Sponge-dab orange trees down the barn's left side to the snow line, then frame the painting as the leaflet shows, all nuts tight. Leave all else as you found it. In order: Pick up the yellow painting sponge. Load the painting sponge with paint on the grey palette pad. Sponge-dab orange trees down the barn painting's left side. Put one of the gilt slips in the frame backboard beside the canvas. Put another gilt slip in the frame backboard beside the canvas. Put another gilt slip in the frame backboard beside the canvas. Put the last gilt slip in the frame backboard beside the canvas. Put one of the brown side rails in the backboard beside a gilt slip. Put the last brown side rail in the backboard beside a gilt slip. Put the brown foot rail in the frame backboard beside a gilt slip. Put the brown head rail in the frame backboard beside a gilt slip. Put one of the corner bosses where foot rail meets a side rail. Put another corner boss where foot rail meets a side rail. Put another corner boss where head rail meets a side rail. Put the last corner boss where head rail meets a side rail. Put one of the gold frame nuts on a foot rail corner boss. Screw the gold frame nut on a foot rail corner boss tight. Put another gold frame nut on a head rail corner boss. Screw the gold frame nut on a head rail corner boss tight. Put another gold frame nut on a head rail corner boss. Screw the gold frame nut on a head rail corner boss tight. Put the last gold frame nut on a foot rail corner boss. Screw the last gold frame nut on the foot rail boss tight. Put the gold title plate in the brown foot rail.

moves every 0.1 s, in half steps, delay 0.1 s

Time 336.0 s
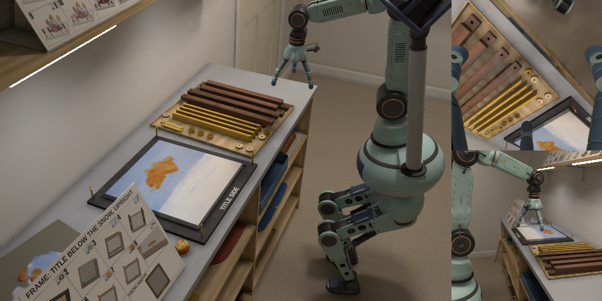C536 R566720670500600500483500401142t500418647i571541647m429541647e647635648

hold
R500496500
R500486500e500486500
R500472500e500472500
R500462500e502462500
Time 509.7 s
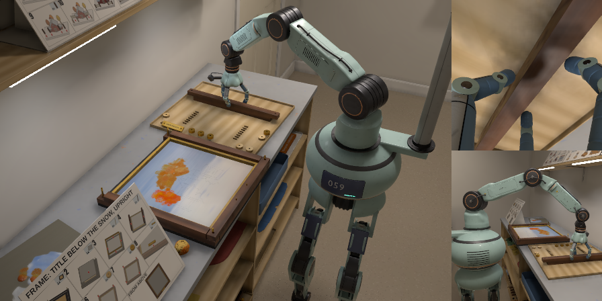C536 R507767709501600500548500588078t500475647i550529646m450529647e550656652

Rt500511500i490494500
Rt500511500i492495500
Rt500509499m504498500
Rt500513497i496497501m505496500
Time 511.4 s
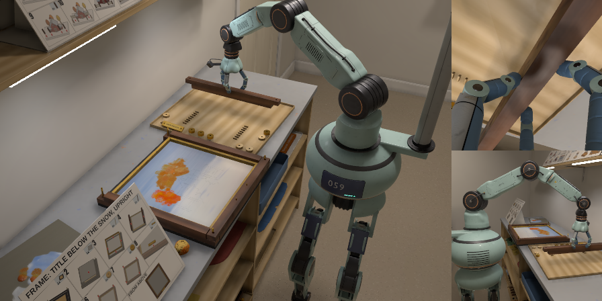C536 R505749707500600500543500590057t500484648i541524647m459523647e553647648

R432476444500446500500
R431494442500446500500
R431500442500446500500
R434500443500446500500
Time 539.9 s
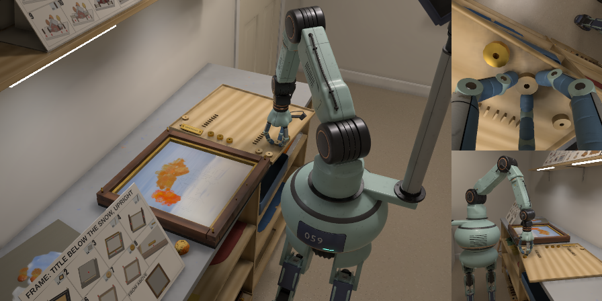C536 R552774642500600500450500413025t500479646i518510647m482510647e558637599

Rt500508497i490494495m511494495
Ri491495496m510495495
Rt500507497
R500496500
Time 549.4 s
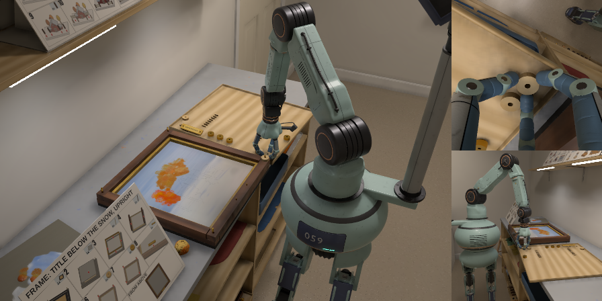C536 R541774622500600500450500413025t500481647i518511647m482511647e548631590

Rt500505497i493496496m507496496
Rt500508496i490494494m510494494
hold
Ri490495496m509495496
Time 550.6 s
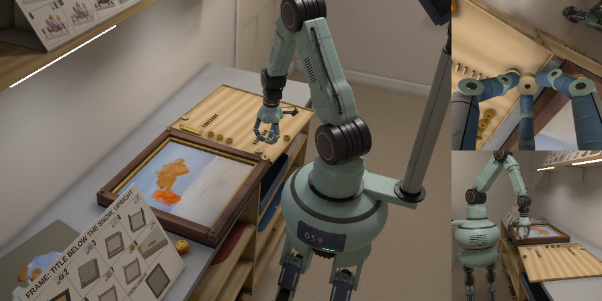C536 R540753620500600501450500413023t500481646i518510646m483510646e553619578

R465402423
R462410414
R460412410
R459412408
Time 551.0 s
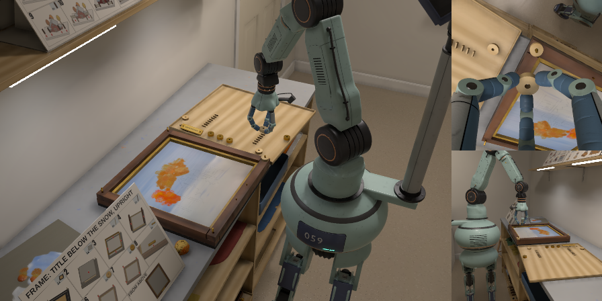C536 R533731603500600501450501413023t500481646i518510646m483510646e557605553

R460412410
R460412410
R462414409
R461418408496498500500
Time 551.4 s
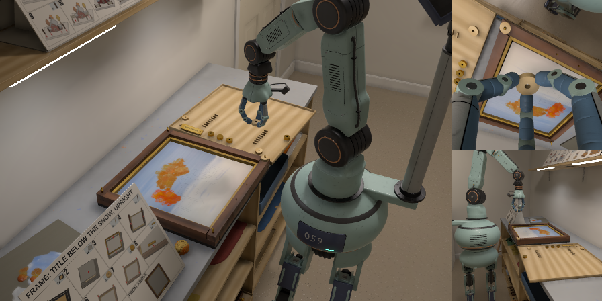C536 R524712583500600502450502413023t500481646i518510646m483510646e566599530

R457434400496490500500
R452460396497480499500
R452510396497468499500
R457556400496456500500
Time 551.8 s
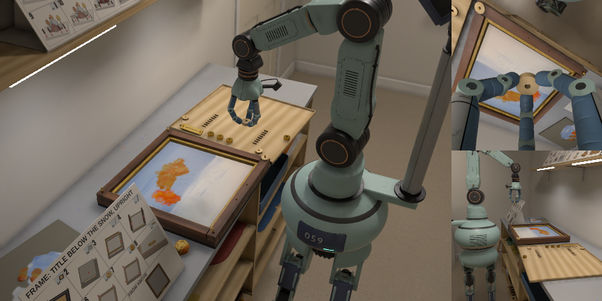C536 R515701562501600502460502409023t500481646i518510646m483510646e577599517

R457580405496450500500
R458588407496448502500
R460590406498448501500i490494495m509496496
R461588408498448501500
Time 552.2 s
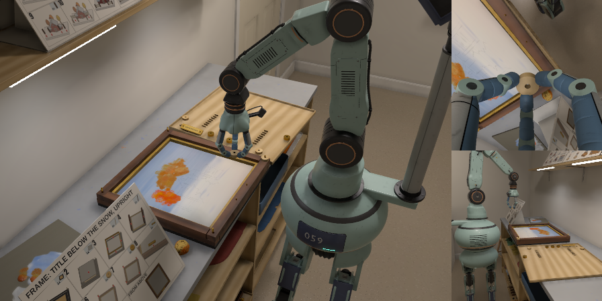C536 R506718541501600501495501400023t500481646i518510646m483510646e570599519

R461590408496446502500
R461588408496448502500
R463586411498450501500
R465580416498452501500
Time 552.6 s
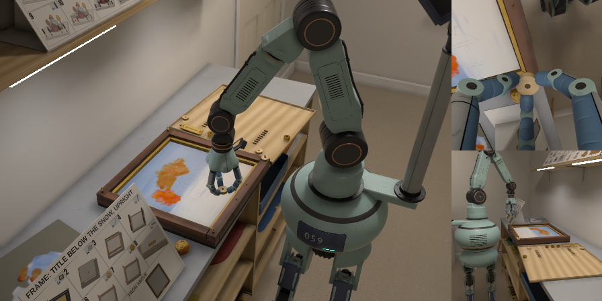C536 R497737522502600501534501406023t500481646i518510646m483510646e551604517

R471566431496460502500
R480546452496474502500
R491526475498486501500
hold
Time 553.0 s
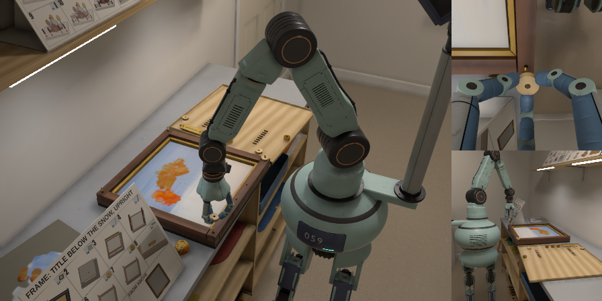C536 R492749509502600501557500418023t500481646i518510646m483510646e536611511

R499500498
R499500498498500501500
hold
hold
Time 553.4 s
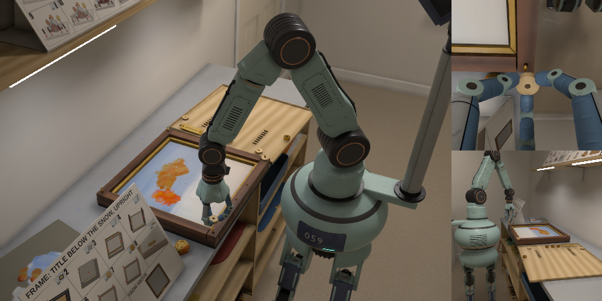C536 R492750508501600500558500418023t500481646i518510646m483510646e535612510

R498518501
R496534502501500502500
R496534502
R498524501
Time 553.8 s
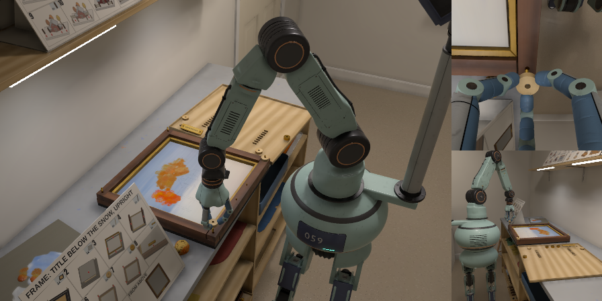C536 R491754508500600501558500418023t500481646i518510646m483510646e532614510

R500512500
R500504500
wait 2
R500502500
R500504500
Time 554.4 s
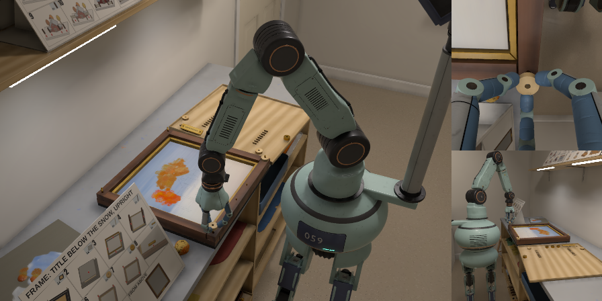C536 R491757508500600501558500418023t500481646i518510646m483510646e529616509

R499506498
R499508498m508496497
R500510500
R500512500
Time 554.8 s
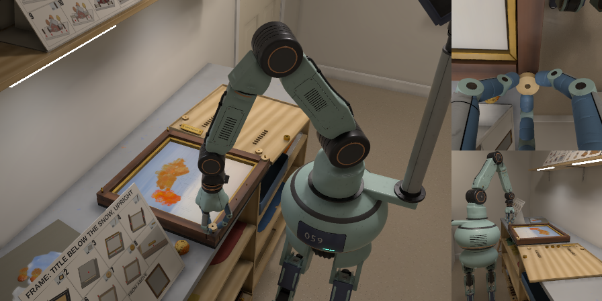C536 R491758508500600501558500418023t500481646i518510646m483510646e527617509

R500512500
R500512500
R500512500
R500512500
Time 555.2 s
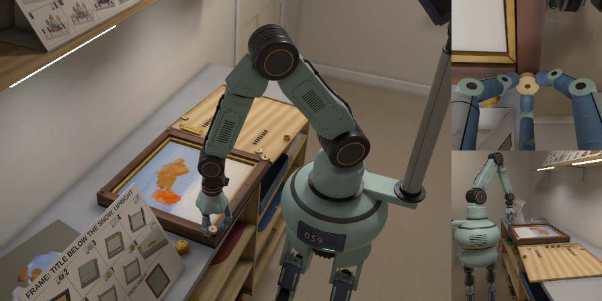C536 R491761508500600501558500418023t500481646i518510646m483510646e526618508

R500498500
hold
hold
hold
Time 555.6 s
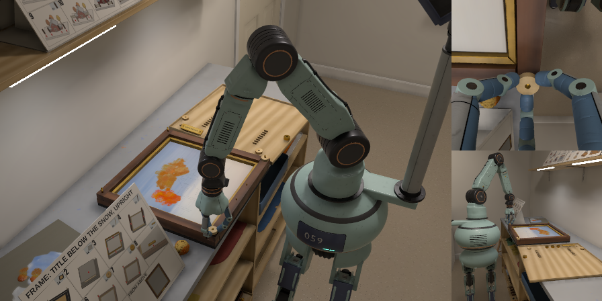C536 R491761508500600501558500418023t500482646i518510646m483510646e525619508

hold
hold
hold
R500504500
R500508500
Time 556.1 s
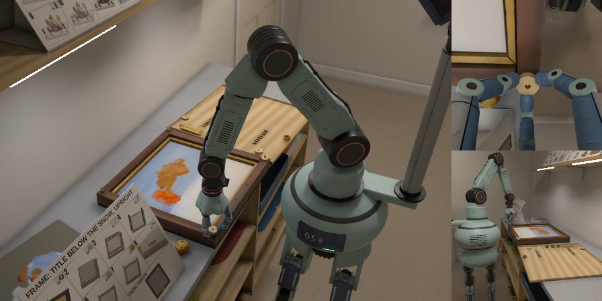C536 R491761508500600501558500418023t500482646i518510646m483510646e525619508

R500510500
R500508500
R500504500
R500500500
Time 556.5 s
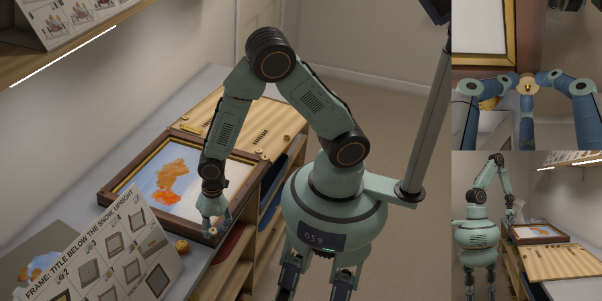C536 R491762508500600501558500418022t500482646i518510646m483510646e524620508

hold
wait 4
Rt500503499i494497498m505497498
Rt500501500i499500500m501500500
Rt500498500i502501500m498501500
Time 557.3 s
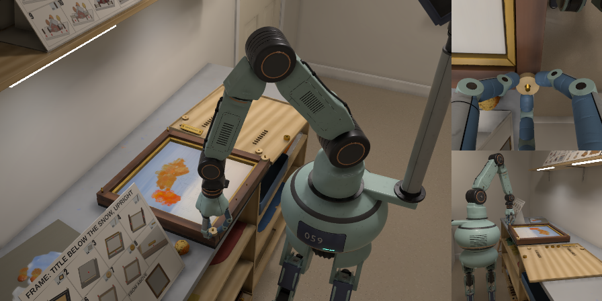C536 R491762508500600500558500418023t500481646i518510646m483510646e524620508

Rt500496500i503502500m497502500
Ri503502500m497502500
hold
Rt500498500i502501500
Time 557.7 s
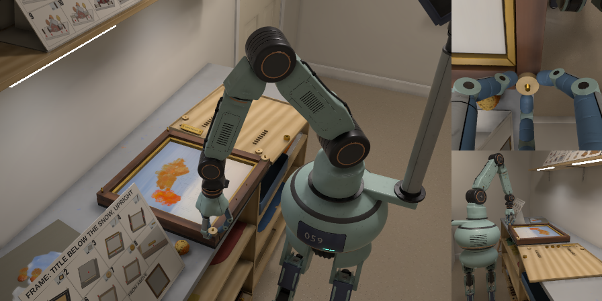C536 R491762508500600501558500418029t500478646i520511646m480511646e524619508

Ri502501500
Ri500499500
Ri499499500
R500488500
R500464500
R506448519499512498500t500499500i501501500m499500500
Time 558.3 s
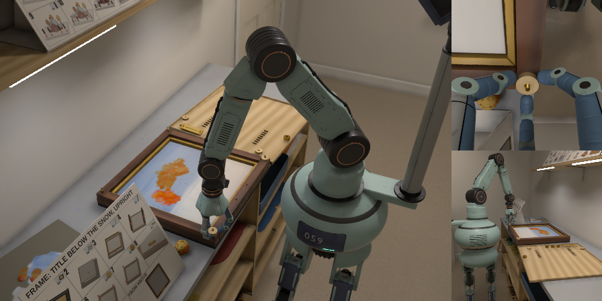C536 R491760508500600501558500418032t500476646i521511646m479512646e527617509

R518448561499534498500t500498501i501501501m499501500
R525462596500552500500
R532482617500562500500
R535496627502570499500
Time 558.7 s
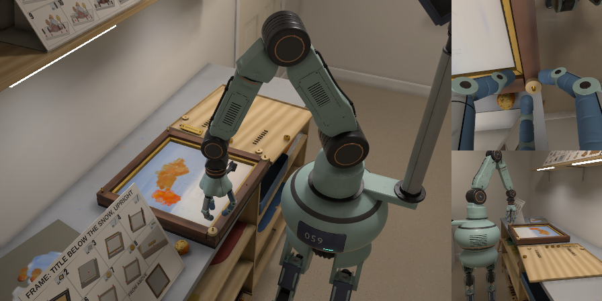C536 R494751520500600500538500407034t500475646i522512646m478513646e534611516

R535502627502572499500i500501500
R535502627502570499500
R536502628502570499500
R536502628502572499500
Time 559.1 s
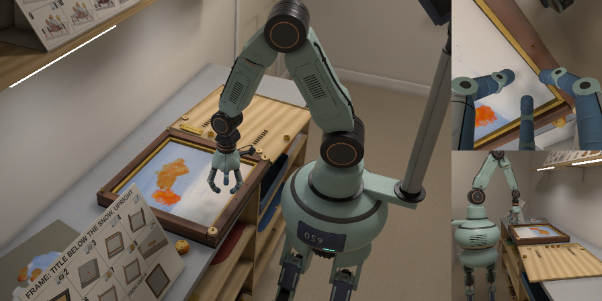C536 R502751547500600499486499401035t500474647i522513647m478513646e536610530

R536502624503570496500
R532502608503560496500
R525502587504548498500
R516502558502530499500
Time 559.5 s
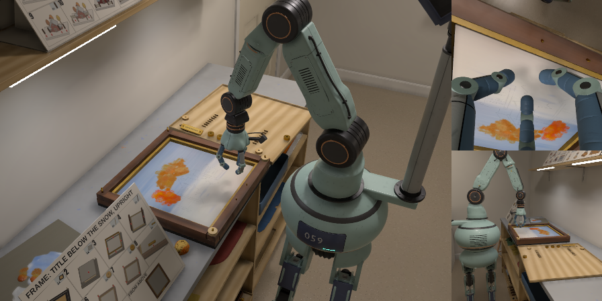C536 R509751573501600498439499421035t500474647i522513647m478513646e537611545

R506502524502512499500
hold
hold
hold
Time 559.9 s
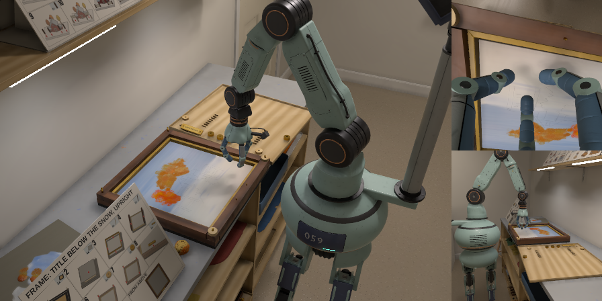C536 R511751581501600499429500430035t500474647i522513647m478513646e538612550

B497500500
B488500500
B475500500
B461500501
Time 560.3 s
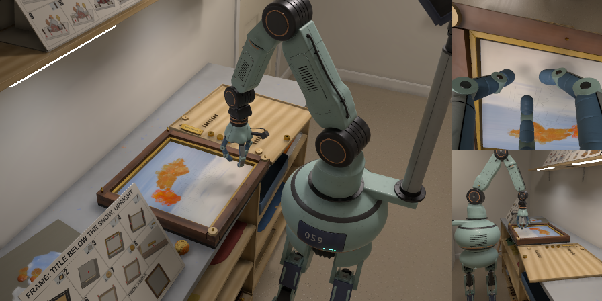C536 R512751582501600500429501430035t500474647i522513647m478513646e539612552

B450500501
B444500501
B441500500
B442500500
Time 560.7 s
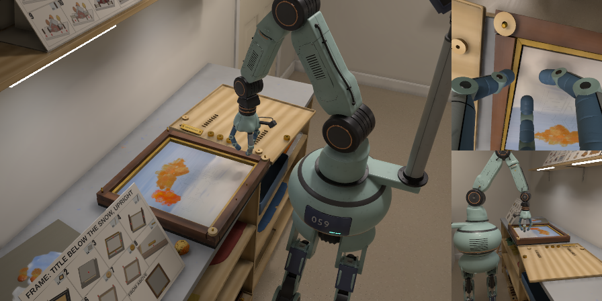C536 R520751601501600500429500430035t500474647i522513647m478513646e547612570

B446500501
B454500501
B464500501
B477500500
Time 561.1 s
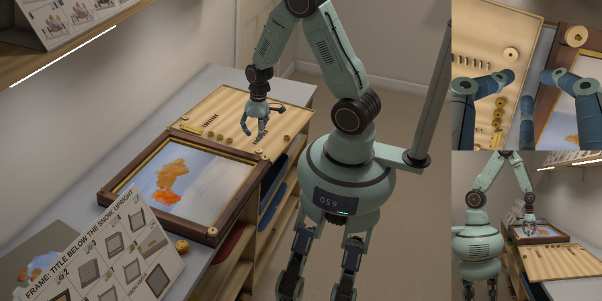C536 R530751623501600499429500429035t500474647i522513647m478513646e557612592

hold
hold
hold
hold
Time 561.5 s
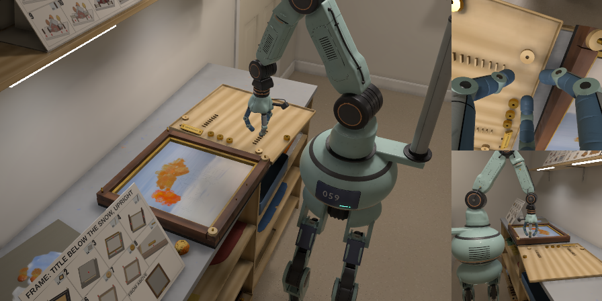C536 R532751628501600499429500429035t500474647i522513647m478513646e559612597

hold
hold
hold
hold
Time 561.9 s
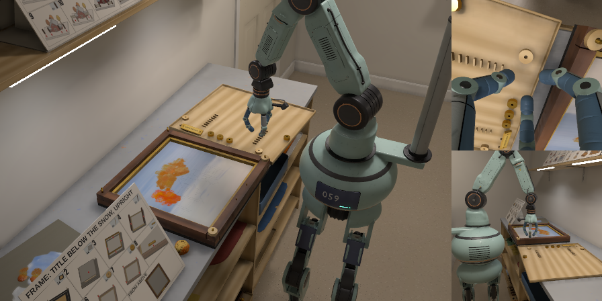C536 R532751628501600499429500429035t500474647i522513647m478513646e559612597

R503520501
R505544502
R505566502501500502500
R504576500
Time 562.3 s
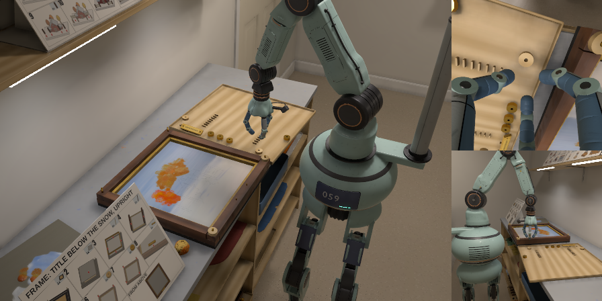C536 R533755628501600499429500429035t500474647i522513647m478513646e556614600

R504570500
R503552501
R500538500
R500524500
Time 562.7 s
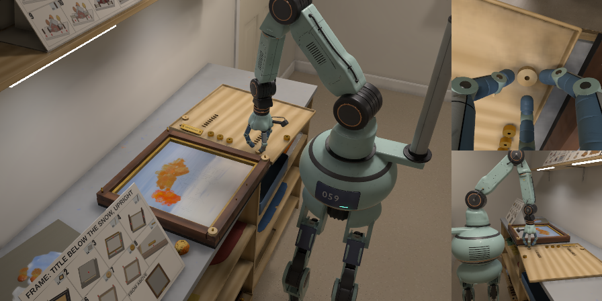C536 R534770628501600500429500429035t500474647i522513647m478513646e547624608

R500512500
hold
hold
hold
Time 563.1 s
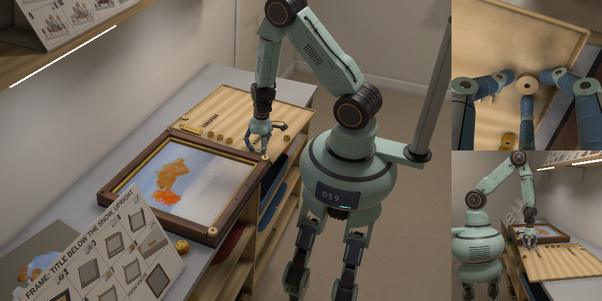C536 R534774628500600500429500429035t500474647i522513647m478513646e544627609

R500500500
Rt500505500i496497500m504497500
hold
Rt500505500i496497500m504497500
Rt500502500m502499500
Rt500504498i495497498m504498498
